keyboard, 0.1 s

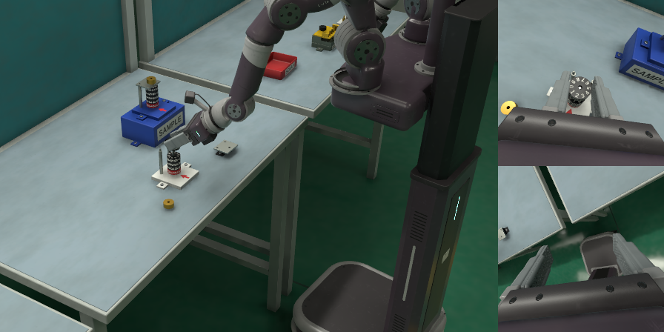R 347 866 1991, -43 90 2, 67 30 68, 94. L -177 959 1563, -78 59 22, 27 0 96, 35. Base. Camera 1925, 1 55 83, 100 -2 0

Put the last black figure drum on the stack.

L> f2 x10
